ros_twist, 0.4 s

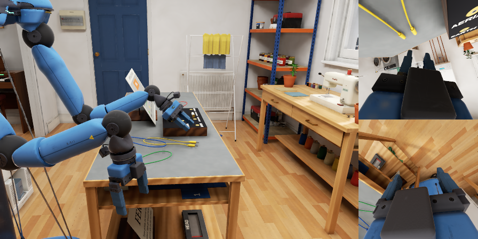R 613 -131 47, 14 2 -99, -23 -97 -5, 94. L 656 409 90, 77 3 -63, 29 87 39, 32. Base. Camera 892 -727 493, -23 92 -31, 97 24 1

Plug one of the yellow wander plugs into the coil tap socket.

right_twist: {linear: {x: 0.000, y: 0.000, z: 0.000}, angular: {x: 0.00, y: 0.00, z: 0.00}}
right_gripper: {position: 0.094}
left_twist: {linear: {x: 0.030, y: 0.016, z: -0.043}, angular: {x: -0.90, y: -0.20, z: 0.70}}
left_gripper: {position: 0.032}
cmd_vel: {linear: {x: 0.000, y: 0.000}, angular: {z: 0.000}}
